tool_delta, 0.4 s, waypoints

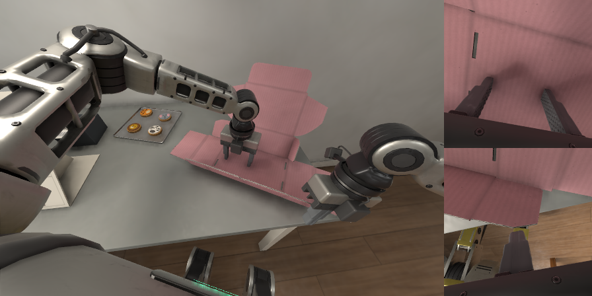R 202 359 111, -22 96 -16, 98 22 1, 0. L 55 403 318, 0 100 0, 93 0 -38, 72. Base. Head 15 48. Camera 418, 0 74 68, 100 0 0

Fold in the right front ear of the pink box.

R575517480494512499500 L500500509500500500501 B500500500
